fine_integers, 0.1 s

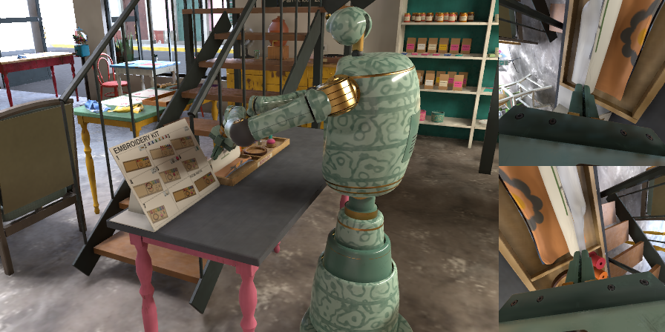R 596 -114 937, 49 -1 -87, 87 0 49, 2. L 594 96 937, 50 0 -87, -87 0 -50, 2. Base. Camera -314 1550 1520, 43 -83 -35, -89 -45 -2
59581,-11448,93699,19359,19242,5056,214,59391,9630,93689,-19268,19304,-5074,206,0,0,0

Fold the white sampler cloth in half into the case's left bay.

57997,-11488,92325,19180,19092,5198,221,57896,9635,92319,-19142,19185,-5220,0,-1,13,2
